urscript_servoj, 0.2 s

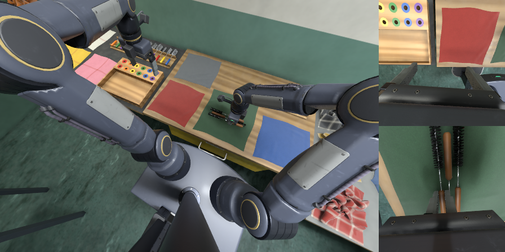R joints -24 45 10 106 -36 48 -34, 394 -11 843, 0 -4 -100, 100 6 0, 13. L joints 24 -3 -2 97 -19 78 -23, 326 428 1054, 0 0 -100, 0 -100 0, 110. Torso joints 474. Base. Head 30 66. Camera 24 31 1464, 35 20 -92, 50 -87 0
servoj([-0.4134, 0.7769, 0.1695, 1.8572, -0.6265, 0.8360, -0.5857]) # right
rq_move(225) # right
servoj([0.4103, -0.0560, -0.0308, 1.6983, -0.3240, 1.3569, -0.3945]) # left
rq_move(0) # left
set_torso([0.474])
set_base([0.000, 0.000, 0.0000])
set_head([0.5187, 1.1540])

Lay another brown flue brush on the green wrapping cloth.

rq_move(190) # right
set_base([0.000, 0.000, 0.0001])
